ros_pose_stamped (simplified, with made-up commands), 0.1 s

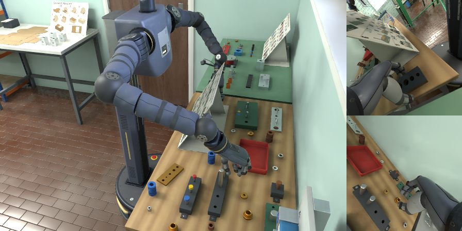R 528 -502 973, 0 0 -100, 94 33 0, 19, tips 15 30 125, 24 64 126, 6 64 125, -10 40 66, -21 39 60. L 324 239 814, 1 -1 -100, -1 100 -1, 57, tips 15 -7 124, 24 -82 125, 6 -76 125, -10 -40 66, -22 -39 60. Base. Camera 563 -1204 1672, -27 78 -56, 95 30 -4
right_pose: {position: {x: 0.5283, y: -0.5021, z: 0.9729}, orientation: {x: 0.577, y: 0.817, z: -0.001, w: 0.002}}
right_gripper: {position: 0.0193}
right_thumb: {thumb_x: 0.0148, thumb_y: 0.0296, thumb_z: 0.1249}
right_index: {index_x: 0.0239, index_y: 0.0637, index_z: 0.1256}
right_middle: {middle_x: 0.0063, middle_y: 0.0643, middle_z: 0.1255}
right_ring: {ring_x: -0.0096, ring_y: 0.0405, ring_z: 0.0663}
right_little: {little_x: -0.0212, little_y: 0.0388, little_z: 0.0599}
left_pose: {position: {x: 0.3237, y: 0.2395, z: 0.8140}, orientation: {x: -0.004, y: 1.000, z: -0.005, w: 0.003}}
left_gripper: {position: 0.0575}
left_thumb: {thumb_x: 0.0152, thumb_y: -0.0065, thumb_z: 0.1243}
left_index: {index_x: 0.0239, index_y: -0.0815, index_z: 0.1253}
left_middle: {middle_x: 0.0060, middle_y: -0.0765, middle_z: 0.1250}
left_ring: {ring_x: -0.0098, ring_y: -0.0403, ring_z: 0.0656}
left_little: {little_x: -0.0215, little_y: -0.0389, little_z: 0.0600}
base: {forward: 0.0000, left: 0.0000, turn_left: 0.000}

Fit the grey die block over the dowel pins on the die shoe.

right_pose: {position: {x: 0.5285, y: -0.5016, z: 0.9731}, orientation: {x: 0.577, y: 0.817, z: -0.001, w: 0.002}}
right_gripper: {position: 0.0195}
right_thumb: {thumb_x: 0.0149, thumb_y: 0.0291, thumb_z: 0.1249}
right_index: {index_x: 0.0239, index_y: 0.0636, index_z: 0.1256}
right_middle: {middle_x: 0.0063, middle_y: 0.0652, middle_z: 0.1255}
right_ring: {ring_x: -0.0097, ring_y: 0.0405, ring_z: 0.0655}
right_little: {little_x: -0.0210, little_y: 0.0388, little_z: 0.0599}
left_pose: {position: {x: 0.3235, y: 0.2414, z: 0.8117}, orientation: {x: -0.003, y: 1.000, z: -0.001, w: 0.002}}
left_gripper: {position: 0.0397}
left_thumb: {thumb_x: 0.0162, thumb_y: -0.0276, thumb_z: 0.1223}
left_index: {index_x: 0.0229, index_y: -0.0725, index_z: 0.1243}
left_middle: {middle_x: 0.0060, middle_y: -0.0685, middle_z: 0.1230}
left_ring: {ring_x: -0.0098, ring_y: -0.0403, ring_z: 0.0636}
left_little: {little_x: -0.0205, little_y: -0.0389, little_z: 0.0580}
